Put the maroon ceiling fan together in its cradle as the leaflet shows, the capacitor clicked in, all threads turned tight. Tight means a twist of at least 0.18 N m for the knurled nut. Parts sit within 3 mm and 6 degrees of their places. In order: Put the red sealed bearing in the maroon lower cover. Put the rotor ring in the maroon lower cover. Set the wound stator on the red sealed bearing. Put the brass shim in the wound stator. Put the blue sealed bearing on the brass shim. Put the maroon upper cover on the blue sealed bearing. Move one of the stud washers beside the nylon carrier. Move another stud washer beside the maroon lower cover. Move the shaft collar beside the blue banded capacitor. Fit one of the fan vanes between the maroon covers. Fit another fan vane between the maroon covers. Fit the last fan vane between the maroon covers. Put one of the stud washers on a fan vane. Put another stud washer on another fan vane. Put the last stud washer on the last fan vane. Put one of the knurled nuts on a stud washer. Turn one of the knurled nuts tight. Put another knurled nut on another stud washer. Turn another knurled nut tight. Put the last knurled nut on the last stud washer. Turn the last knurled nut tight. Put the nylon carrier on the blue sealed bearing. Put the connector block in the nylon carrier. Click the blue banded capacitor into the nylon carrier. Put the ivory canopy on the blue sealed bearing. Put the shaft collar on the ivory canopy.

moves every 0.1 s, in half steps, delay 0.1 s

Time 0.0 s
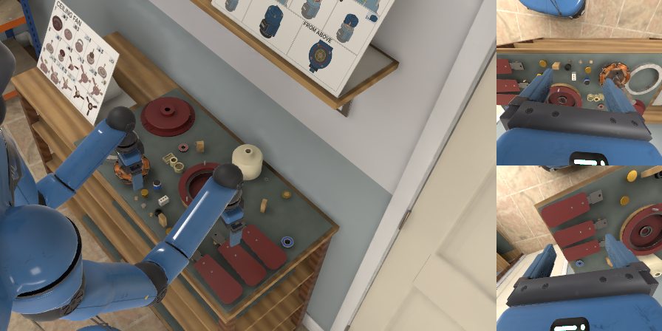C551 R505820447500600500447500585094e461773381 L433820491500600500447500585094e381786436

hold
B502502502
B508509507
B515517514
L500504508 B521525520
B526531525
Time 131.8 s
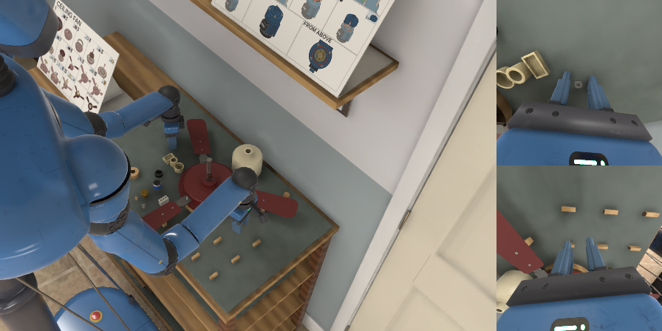C551 R516854472500600500445500417028e463799412 L454869567499600500481500598035e404789508

hold
hold
L500500500500500500495
hold
L501500502500500500495
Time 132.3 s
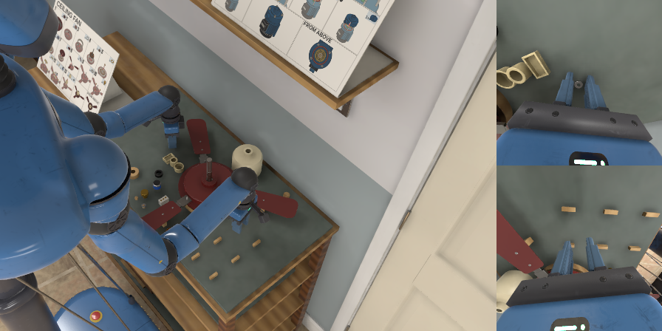C551 R516854471500600500445500417028e463799412 L454869567500600500481500598025e404789508

hold
L500500500500500500495
hold
L500500500500500500495
hold
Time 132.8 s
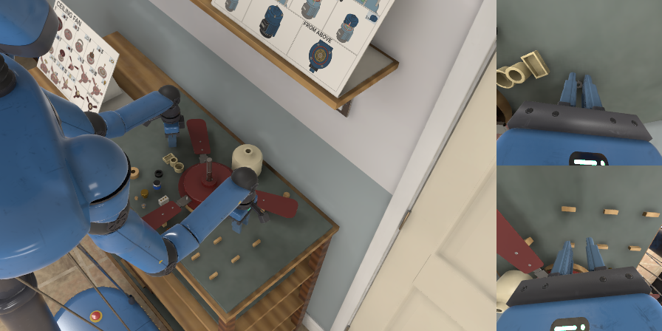C551 R516854472500600500445500417028e463799412 L454869567500600500481500598015e404789509

hold
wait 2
L503484497500504500500
L508466492500512500500
L523448477500530500500
L537436463500548500500
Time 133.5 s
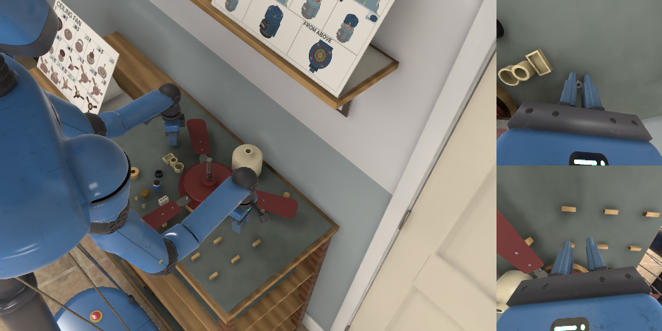C551 R516854472500600499445500417028e463799412 L456864566500600500488500599015e404791506

L545438454500560500500
L549448453498564501500
L551466452498566501500
L551482452500568500500
L551492452500568500500
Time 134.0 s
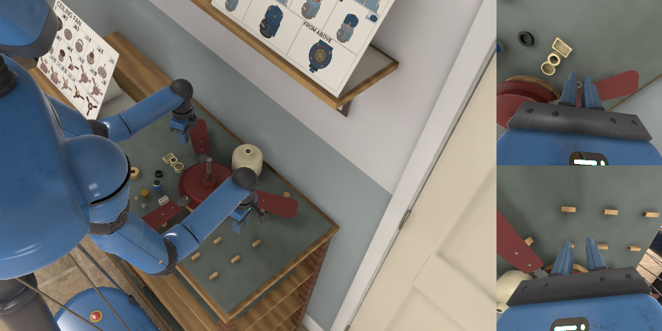C551 R516854471500600499445500417028e463799412 L469851553500600500545500589015e408791501

L551494452500566500500
L551492451500566500500
L547492454500562500500
L536494465499548498500
L523498477499532498500
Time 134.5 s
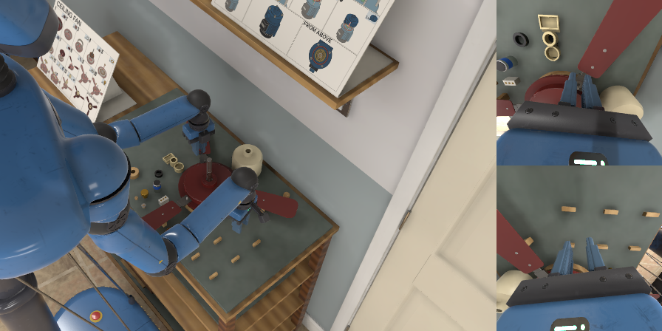C551 R516854472500600499445500417028e463799412 L482849540500600500588500547015e415789498

L511498489500516500500
L503498497
hold
hold
L500510500
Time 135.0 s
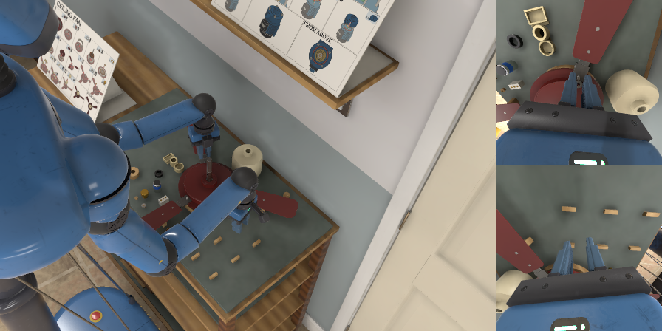C551 R516854472500600499445500417028e463799412 L484849538500600500593500537015e416788497

L499522498
L499520498
L500514500
L498510501
L498508501
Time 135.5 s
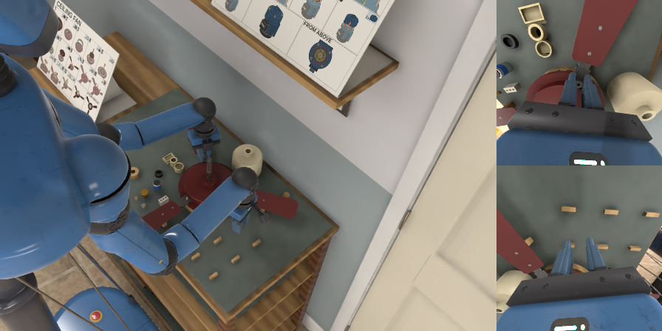C551 R516854472500600499445500417028e463799412 L484854538500600500593500537015e416788497

L500508500
L500510500
L500510500
L500508500
hold
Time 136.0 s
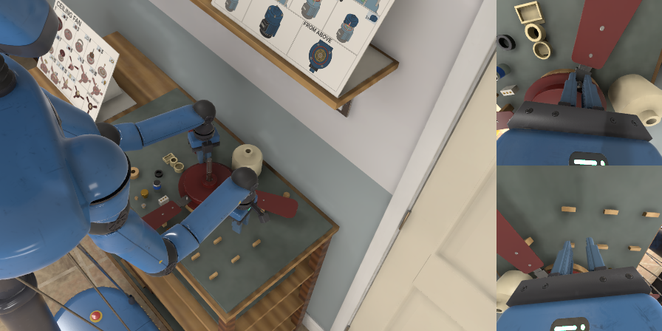C551 R516854472500600499445500417028e463799412 L484856538500600500593500537015e416788497

hold
hold
L499500498500500500513
hold
hold
hold
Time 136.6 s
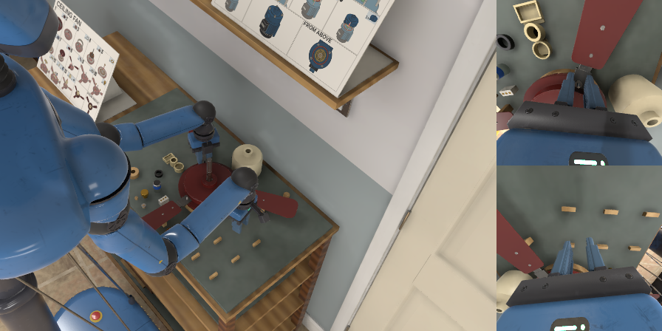C551 R516854472500600499445500417028e463799412 L484856538500600500593500537028e416788497

hold
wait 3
L498482499500498500500
L495466495500494500500
L484468486500482500500
L468478474500466500506
